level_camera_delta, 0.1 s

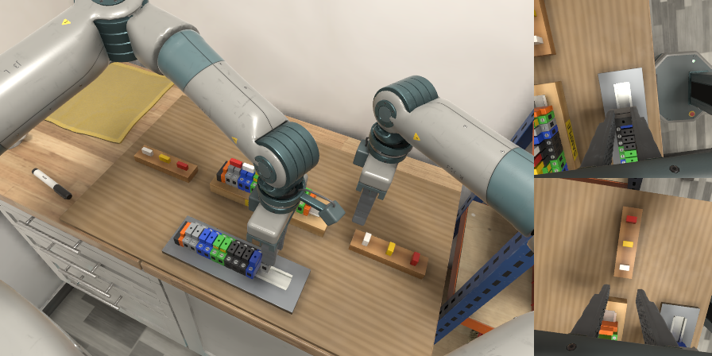R 211 607 431, 0 100 0, -43 0 -90, 44. L 33 624 344, -1 100 0, -42 0 -91, 25. Base. Camera 748, 3 77 64, 100 -4 0

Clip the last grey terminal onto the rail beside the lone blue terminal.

R499500501500500500500 L495529499500500499475 B500500500
